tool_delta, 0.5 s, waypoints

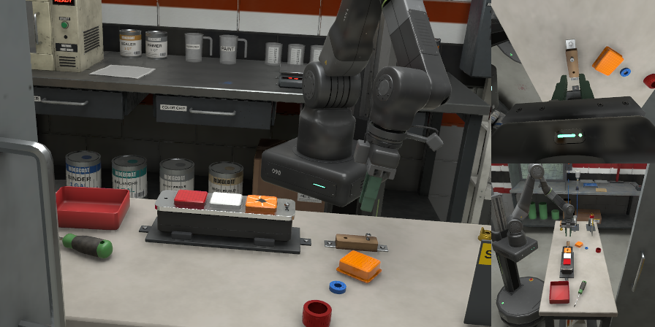R 252 446 994, -14 99 1, -9 0 -100, 23. Base. Camera 546, 2 36 93, 100 -5 0

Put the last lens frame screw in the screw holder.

R374502501503500525500 B500500500
